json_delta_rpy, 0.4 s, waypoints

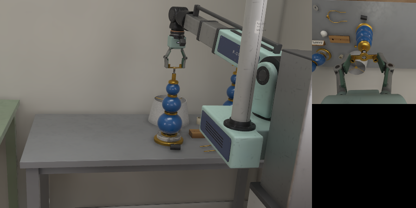R 680 186 1089, 0 -1 -100, -7 100 -1, 68. Base. Camera -983 609 1412, 94 -20 -29, -18 -98 7

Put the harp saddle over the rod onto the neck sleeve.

{"arm": {"position": {"x": -0.3, "y": -0.3, "z": -23.0}, "grip": 0.61}, "base": {"forward": 0.0, "left": 0.2, "turn_left": 0.0}}
